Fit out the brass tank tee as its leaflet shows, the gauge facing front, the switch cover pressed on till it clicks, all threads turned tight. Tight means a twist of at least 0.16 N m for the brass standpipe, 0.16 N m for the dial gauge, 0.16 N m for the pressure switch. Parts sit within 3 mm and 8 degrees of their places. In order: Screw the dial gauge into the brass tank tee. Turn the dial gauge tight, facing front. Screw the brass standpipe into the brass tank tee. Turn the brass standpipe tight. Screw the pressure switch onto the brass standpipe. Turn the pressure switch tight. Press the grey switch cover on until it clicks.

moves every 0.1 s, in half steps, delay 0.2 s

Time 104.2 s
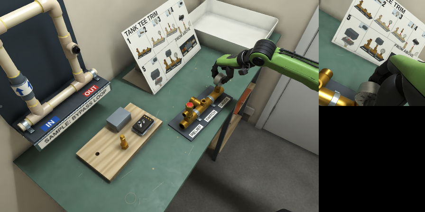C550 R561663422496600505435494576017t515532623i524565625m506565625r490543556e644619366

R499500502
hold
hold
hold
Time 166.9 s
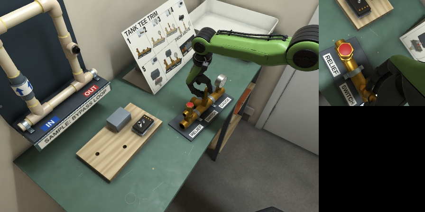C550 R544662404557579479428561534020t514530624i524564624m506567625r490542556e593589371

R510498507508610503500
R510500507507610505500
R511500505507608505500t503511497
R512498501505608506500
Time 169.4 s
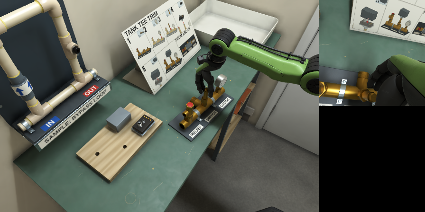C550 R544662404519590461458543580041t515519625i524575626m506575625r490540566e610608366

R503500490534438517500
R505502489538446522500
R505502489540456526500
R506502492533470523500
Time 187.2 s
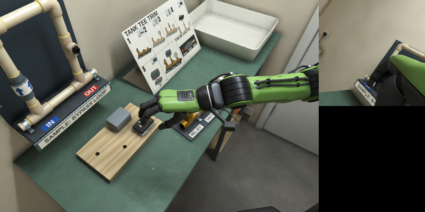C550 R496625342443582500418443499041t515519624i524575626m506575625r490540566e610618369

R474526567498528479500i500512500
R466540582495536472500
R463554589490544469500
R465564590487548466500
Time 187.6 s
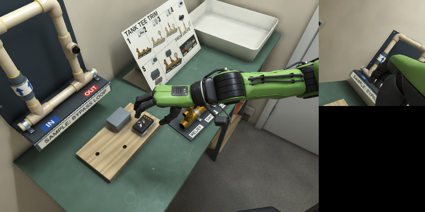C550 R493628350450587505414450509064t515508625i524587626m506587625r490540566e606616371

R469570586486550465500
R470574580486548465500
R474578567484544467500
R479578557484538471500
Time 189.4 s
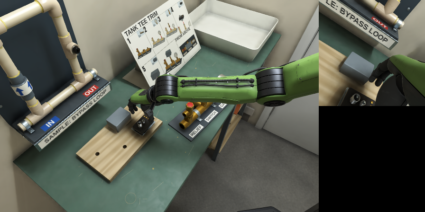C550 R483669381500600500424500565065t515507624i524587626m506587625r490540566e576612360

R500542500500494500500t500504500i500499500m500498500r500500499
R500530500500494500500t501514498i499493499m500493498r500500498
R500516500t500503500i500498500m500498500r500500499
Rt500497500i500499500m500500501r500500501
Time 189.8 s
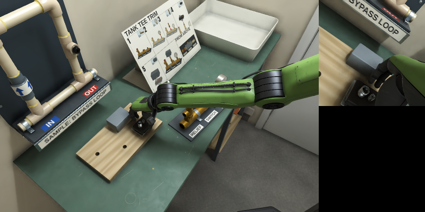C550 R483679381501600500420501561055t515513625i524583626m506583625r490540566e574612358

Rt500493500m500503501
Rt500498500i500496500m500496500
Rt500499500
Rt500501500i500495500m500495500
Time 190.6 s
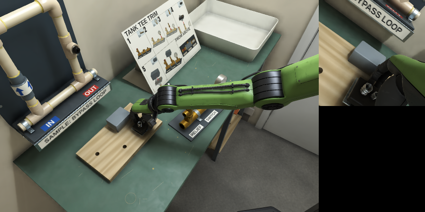C550 R483681381500600500420500559049t515514624i524577626m506578625r490540566e573611357

Rt501511499m500494499r500500497
Rt501512499i499493500m500493499r500501498
Rt501514498i499492499m500492498r500501498
Rt501515497i499491499m500491498r500501498
Rt501517497m500490498
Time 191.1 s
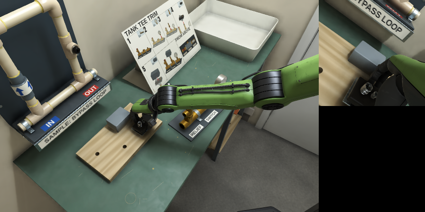C550 R483680381500600500420500559044t515517624i524576625m506577625r490541562e574611357

hold
R501498498t501519496i499490498m499489497r500500499
R501480498500504500500t501520496i499489498
R498458499500508500500t501521496m499488497
R496428499499512502500t501523495i499488498r500500499
R498404496500512503500
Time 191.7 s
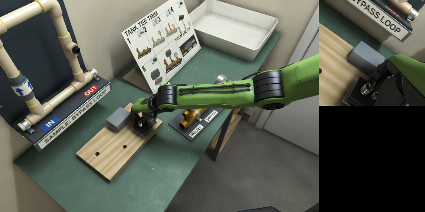C550 R483678382501600500421500561044t515517624i524576625m506576625r490541560e574612358

R502384487506504509500t502525494i499487497m500487496
R504376473508492516500
R510384455514474525500t503527493i499486497m500486495r500501499
R515396437518458533500t503528493m499485496
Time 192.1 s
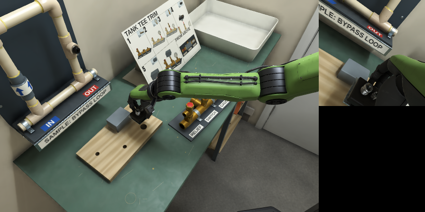C550 R483658380496600502424495565043t515517624i524575625m506576625r490541559e578612362

R520412423519450538500t503529492i498485497m499484495r500501499
R520420416517448539500t503530492r500500499
R521432409515450538500t504532491i498484497m500483495
R520442406512452535500
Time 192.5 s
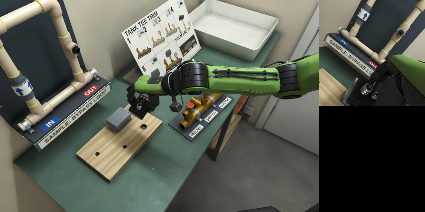C550 R485638368471595510413469539043t515518624i523575625m506576626r490542558e591614368

R521458409508458533500t504534490i499483496m500482494r500501499
R518470420505466528500
R512484449501480516500t504536489i498482496
R505494479
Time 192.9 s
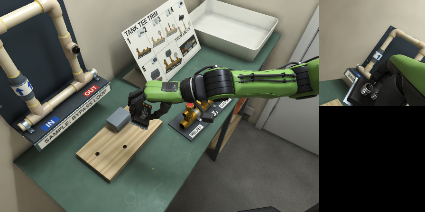C550 R488626350447585505416447508043t515518624i524575625m507576626r490543557e602616370

hold
R503502500
B499500499
B492500491
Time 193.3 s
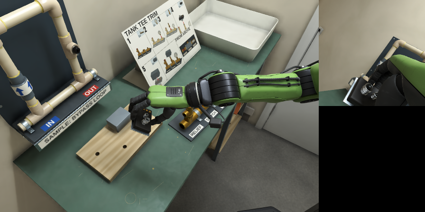C550 R489625346443582502418443503043t515518624i523575625m507576626r490543557e605618368

B479500475
R506496502 B464501456
R514492505 B453503441
R515492506 B445503432
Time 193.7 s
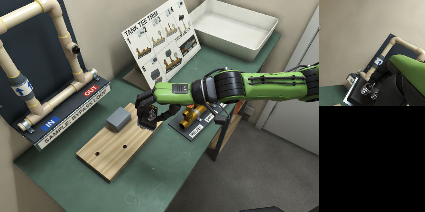C550 R496626352444583505418444506043t515518624i523575625m507576626r490543557e610618369

B442504431
R500496497 B444503434
R496498495500500500500 B452503442
B463502457
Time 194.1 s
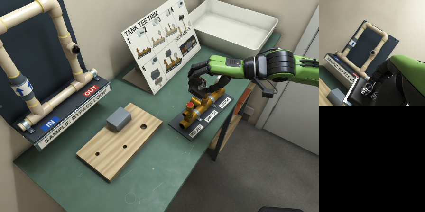C550 R536625380445582515421443522043t515518624i523575625m507576626r490543557e647617374

R494500498 B478501473
R491500499
R487502498
Rm499481493r500500499
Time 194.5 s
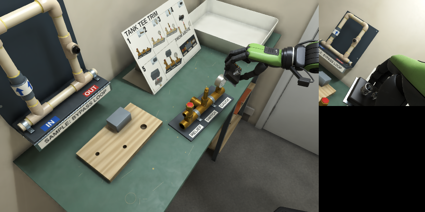C550 R561625392446582521424442531043t515518624i523575625m507576626r490543557e675617373

hold
hold
hold
R501498498
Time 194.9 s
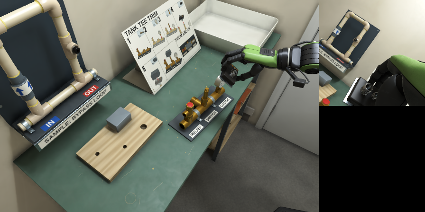C550 R558626391447582521424443531043t515518624i523575625m506576626r490543556e675618373

hold
hold
hold
R486500512494512491500
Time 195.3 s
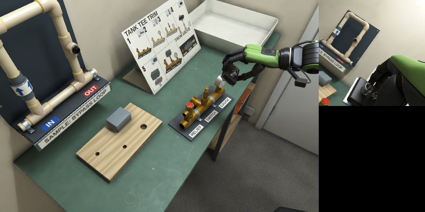C550 R558625391447582521424443531043t515518624i523575625m506576626r490543556e675618373

R469506527488524479500
R449516540482532467500
R445526547476536458500
R447530543471534455500
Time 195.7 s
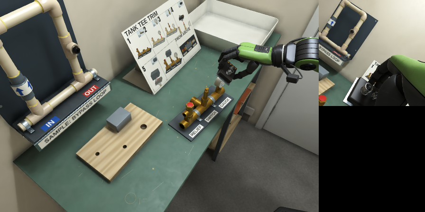C550 R555627395457588521423452542043t515518624i523575625m506576626r490543556e667619371

R457532536471530455500
R470538525475522463500
R481542516483514473500
R493546507490506486500
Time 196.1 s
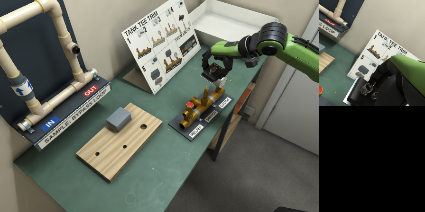C550 R546635403491599508426488566043t515518624i523575625m506576626r490543556e640614368

R499538502
R503524500
hold
hold
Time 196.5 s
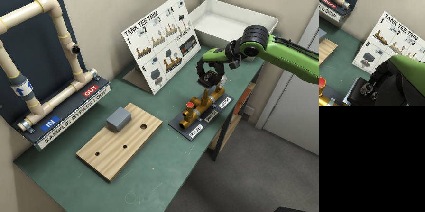C550 R544644404500600501428499569043t515518624i523575625m506576626r490543556e632610367

hold
Rt503536489i499482496
R500498500500500500500
R500500500
R500504500
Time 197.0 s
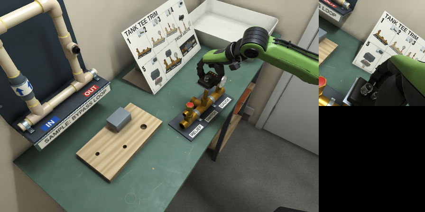C550 R544644404499600501428499569043t515518624i523575625m506576626r490543556e633611367

R498508499
R498510499
R500508497
R501508498
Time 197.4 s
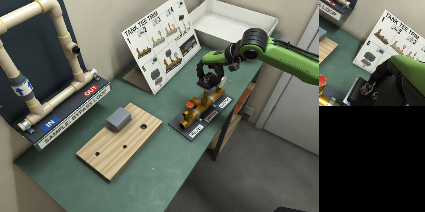C550 R544646404500600501427499569043t515518624i524575625m506576626r490543556e632611367

R501508498
R500506500
R498506499
R500504497502498501500
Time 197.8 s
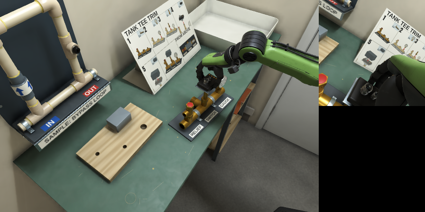C550 R544648404499600500427499569043t515518624i524575625m506576626r490543556e633611366

R500504497
R500504500500500500500
hold
hold
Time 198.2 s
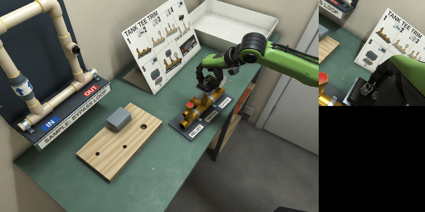C550 R544649404499600501427499568043t515518624i524575625m506576626r490543556e633611366

R499500502
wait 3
R500498500
hold
hold
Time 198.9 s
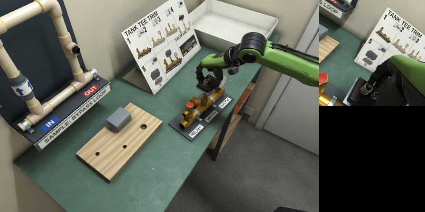C550 R544649404499600501427499568043t515518624i524575625m506576626r490543556e633611366

hold
Rt504534489i499484496m499482493
R500500500t501517497i499492499m500491498
Rt500499500i500501500m500501500
Rt500498500i500502500m500502500
Rt500497500i500503500m500503500
Rt500497500i500503500m500504500
Rt500493500i500506500m500507500r500499503
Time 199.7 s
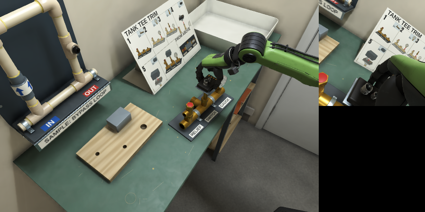C550 R544649404499600501427499568046t515515624i524577626m506577626r490543556e633611366

Rt500495500m500504500r500499505
Rt500498500i500503500r500499505
Rr500499506
Rr500499505
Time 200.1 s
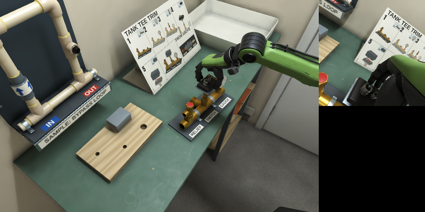C550 R544649404499600501427499568058t515510624i524582626m506583626r490542558e633611366

R500490500t500501500r500499504
R500474497500502500500r500499502
R500452497500504500500r500499501
R500434500500506500500
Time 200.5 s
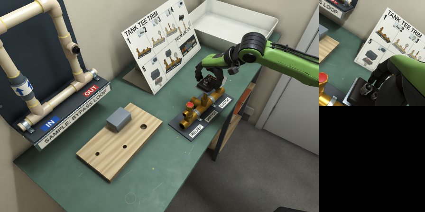C550 R544648404499600501427499568057t515510624i524583626m506583626r490541565e633611366

R490434510505500506500
R478448524514492515500
R471470531518488520500
R472486532518488520500
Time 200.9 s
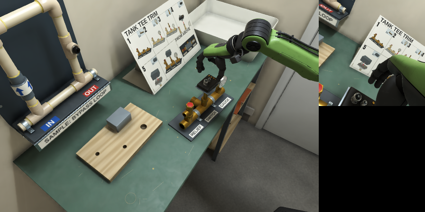C550 R543637405498600502429497570057t515511624i524583626m506583626r490540566e631609368

R481496523512492514500
hold
hold
hold
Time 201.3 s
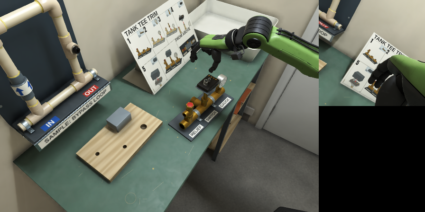C550 R538632411485598513425480563057t515511624i524583626m506583626r490540566e632609370

Rt501501500i500501500
Rt518510501i501510499m500505501r500500502
Rt545532492i501526495m500521501r499500519
Rt554555476i502546482m499544495r496529550
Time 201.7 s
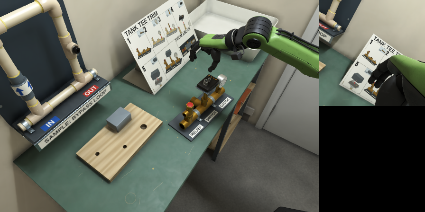C550 R537632411484598513425479563057t515511624i524583626m506583626r490540566e633609370

Rt536570459i502545477m498559480r493581545
Rt499567454i501531481m498549476r493601513
Rt483544470i500512491r496575486
Rt494514488i500504496
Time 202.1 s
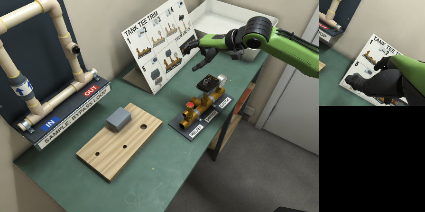C550 R537632411484598513425479563050t573560604i526626612m506626622r487566616e633609370

Rt499497503i496489510m500492506r500504497
Rt498483512i491460524m499448523r501478513
Rt484472514i491429525m500405503r504426512
Rt472461506i495422512m502407469r507405476
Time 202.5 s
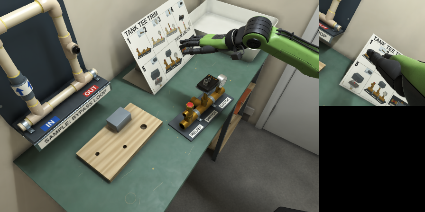C550 R537632411484598513425479563030t563599576i526637603m504651605r483640602e633609370

Rt466460495i499450501m503442454r506427450
Rt476472492i501477497r504470456
Rt486483496m500497489
Rt495496496m500499494r500500494
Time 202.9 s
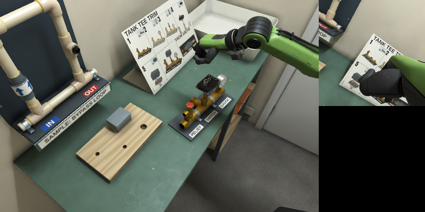C550 R537632411484598513425479563000t536562587i516557627m506547590r489544589e633609370

R498506499t498498498m500500495r500501495
R497524500500498500500t498498498i500496499m500500496
R497544500500496500500
R500556500500496500500m500500499
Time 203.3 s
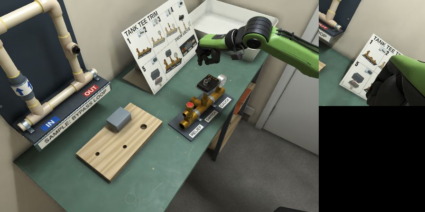C550 R537633411484598513425479563000t522546581i517551626m506544577r490540567e633609370

R500558500500496500500
R500552500500496500500
R503540500
R512522504
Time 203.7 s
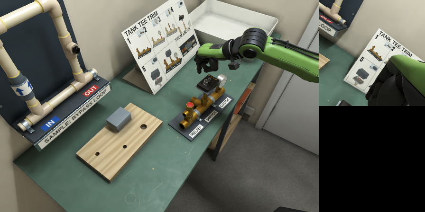C550 R537643412484598513423480561000t521544580i517548625m506544575r490540566e634610369

R517508507502502501500
R514500508
R506498502499502502500
hold
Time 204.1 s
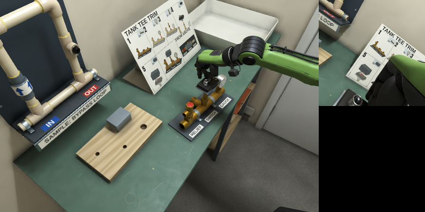C550 R539649412484598513423479560000t521544580i517548625m506544574r490540566e636612369

hold
R514500505500502500500
R532500510500506500500
R547500506500506500500
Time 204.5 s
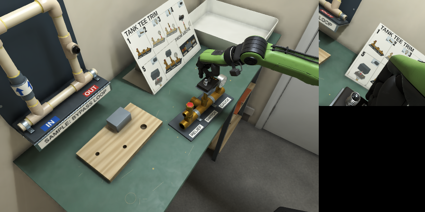C550 R539648412483598513424479561000t521544580i517548625m506544574r490540566e637612369

R552500495500506500500
R555502478
R549500462500498500500
R532500444501492498500i500498499
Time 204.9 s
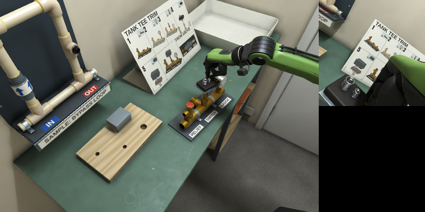C550 R548648413484598514426479564000t521544580i517549625m506544574r490540566e645614371

R514500436501486498500
R490502434500484500500i500497499
R469502441500484500500i500500501
R448500456498486499500
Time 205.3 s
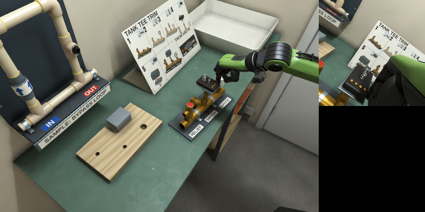C550 R555648404483598513423479560000t521544580i517548624m506544574r490540566e654618368

R436500472500488500500i500499500
R435502495
R438502518500498500500i500501500
R449500540500504500500
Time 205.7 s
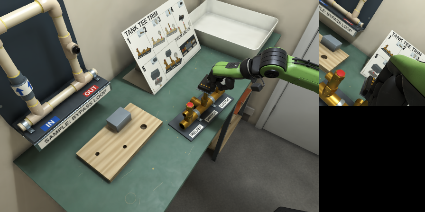C550 R546648395482598511417479552000t521544580i517546624m506544574r490540566e646619362

R465500553500508500500i499504502
R489500563500512500500
R510500566500514500500
R531498559502516501500
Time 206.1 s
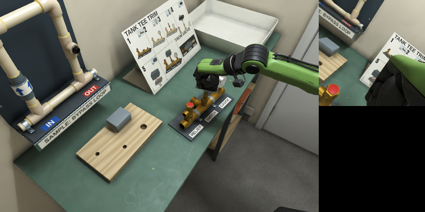C550 R536649401483598511418479553000t521544580i518546624m506544574r490540566e635614363

R551502546500514500500i500502501
R566506525500512500500
R568502504500508500500
R564500479
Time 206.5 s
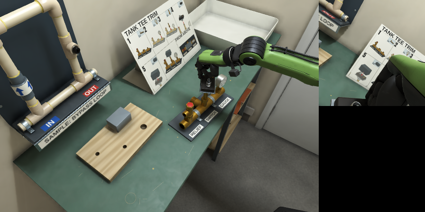C550 R540649412484598513424479561000t521544580i517548625m506544574r490540566e637612369

R553500459500498500500i500498499
R533500443500492500500
R514500436500486500500
R489500436500484500500i500496499
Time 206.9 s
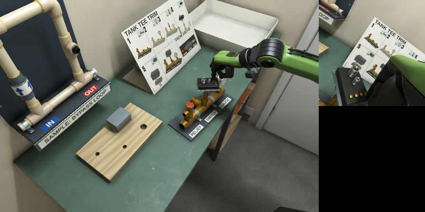C550 R553649410484598513426479564000t521544580i517550625m506544574r490540566e651616370

R469502441500484500500
R448500456500484500500i500496499
R438502473500488500500i500499500
R434500497i500502500
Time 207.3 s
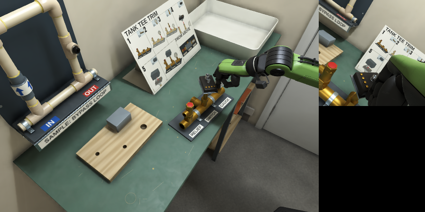C550 R552649398482598512420479556000t521544580i517547624m506544574r490540566e652620364

R437502516
R451500538500504500500i500502501
R465500553500508500500i499502501
R488498565500512500500
